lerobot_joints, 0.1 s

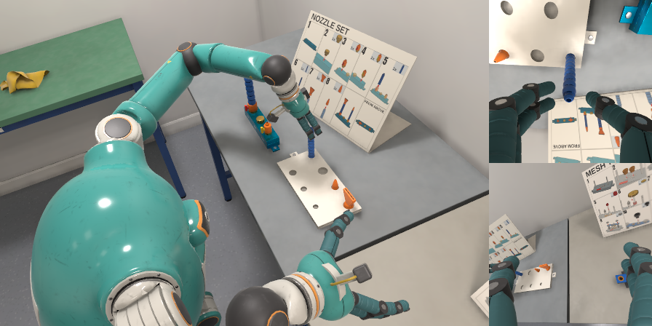R joints 25 79 51 139 -90 89 -26, 388 -319 329, 83 25 -50, 2 -91 -42, 126, tips 0 -75 146, 12 74 147, -12 74 147. L joints 95 66 -60 107 -101 89 152, 547 194 131, 34 0 -94, 0 100 0, 38, tips 0 28 145, 12 -27 146, -12 -27 146. Torso joints 448. Base. Camera 175 -558 885, 15 68 -72, 92 -36 -14
{"right_j1.pos": 25.1, "right_j2.pos": 79.3, "right_j3.pos": 51.1, "right_j4.pos": 138.8, "right_j5.pos": -89.8, "right_j6.pos": 88.6, "right_j7.pos": -25.8, "right_grip.pos": 100, "right_thumb_x.pos": 0.0, "right_thumb_y.pos": -74.9, "right_thumb_z.pos": 145.6, "right_index_x.pos": 11.5, "right_index_y.pos": 73.6, "right_index_z.pos": 146.7, "right_middle_x.pos": -11.5, "right_middle_y.pos": 73.6, "right_middle_z.pos": 146.7, "left_j1.pos": 95.1, "left_j2.pos": 66.2, "left_j3.pos": -60.4, "left_j4.pos": 107.0, "left_j5.pos": -100.6, "left_j6.pos": 88.6, "left_j7.pos": 152.2, "left_grip.pos": 30, "left_thumb_x.pos": 0.0, "left_thumb_y.pos": 27.9, "left_thumb_z.pos": 145.1, "left_index_x.pos": 11.5, "left_index_y.pos": -26.9, "left_index_z.pos": 146.3, "left_middle_x.pos": -11.5, "left_middle_y.pos": -27.2, "left_middle_z.pos": 146.3, "t1.pos": 447.5, "forward.pos": 0.0, "left.pos": 0.0, "turn_left.pos": 0.0}

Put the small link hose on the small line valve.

{"right_j1.pos": 25.1, "right_j2.pos": 79.4, "right_j3.pos": 51.2, "right_j4.pos": 138.8, "right_j5.pos": -89.7, "right_j6.pos": 88.6, "right_j7.pos": -25.8, "right_grip.pos": 100, "right_thumb_x.pos": 0.0, "right_thumb_y.pos": -74.9, "right_thumb_z.pos": 145.6, "right_index_x.pos": 11.5, "right_index_y.pos": 73.6, "right_index_z.pos": 146.8, "right_middle_x.pos": -11.5, "right_middle_y.pos": 73.6, "right_middle_z.pos": 146.8, "left_j1.pos": 95.3, "left_j2.pos": 66.0, "left_j3.pos": -61.0, "left_j4.pos": 106.8, "left_j5.pos": -101.1, "left_j6.pos": 87.8, "left_j7.pos": 152.3, "left_grip.pos": 30, "left_thumb_x.pos": 0.0, "left_thumb_y.pos": 28.3, "left_thumb_z.pos": 145.2, "left_index_x.pos": 11.5, "left_index_y.pos": -27.0, "left_index_z.pos": 146.3, "left_middle_x.pos": -11.5, "left_middle_y.pos": -26.5, "left_middle_z.pos": 146.2, "t1.pos": 447.4, "forward.pos": 0.0, "left.pos": 0.0, "turn_left.pos": 0.0}
